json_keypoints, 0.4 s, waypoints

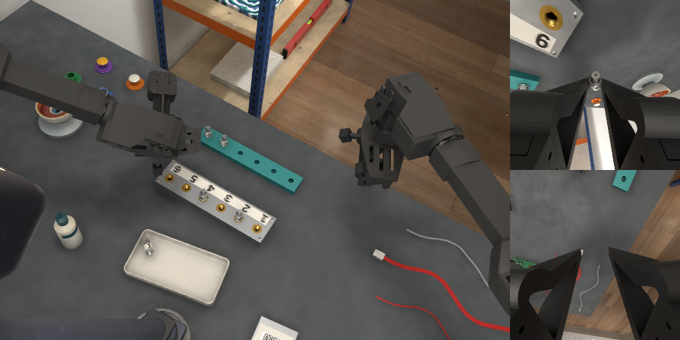R 350 -196 185, 0 0 -100, 96 28 0, 33. L 302 193 74, 32 44 -84, -53 82 23, 15. Camera -163 -172 882, 52 17 -84, 41 -91 8
{"right": {"points": [349.8, -195.8, 305.2, 324.8, -203.3, 185.1, 375.8, -188.7, 185.3]}, "left": {"points": [263.5, 139.6, 174.3, 293.1, 207.1, 78.0, 311.6, 178.6, 70.1]}}

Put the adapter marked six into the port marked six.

{"right": {"points": [350.0, -195.4, 304.8, 324.7, -203.4, 184.8, 375.7, -188.8, 184.8]}, "left": {"points": [323.0, 129.3, 182.4, 290.0, 184.0, 79.7, 302.7, 158.1, 66.7]}}
